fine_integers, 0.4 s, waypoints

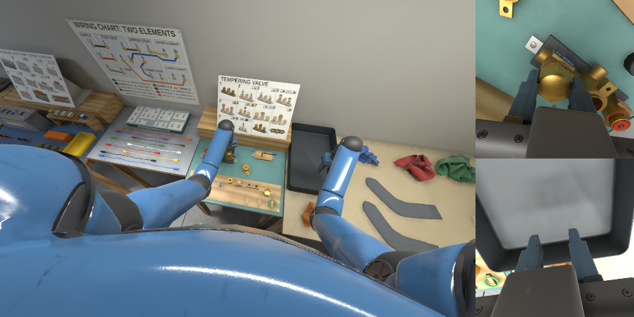R 530 -361 141, 0 0 -100, 0 -100 0, 36. L 579 160 80, 0 0 -100, -46 89 0, 40. Base. Head 11 60. Camera 96 12 882, 49 9 -87, 19 -98 0
53004,-36052,14135,-31408,9,53,3558,57859,16020,8012,7437,-30522,18,3979,0,0,0,1883,10503

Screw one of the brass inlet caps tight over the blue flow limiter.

52984,-36060,14140,-31407,8,48,3558,57943,16012,8197,10468,-29641,23,5247,-7,-6,0,1865,10500
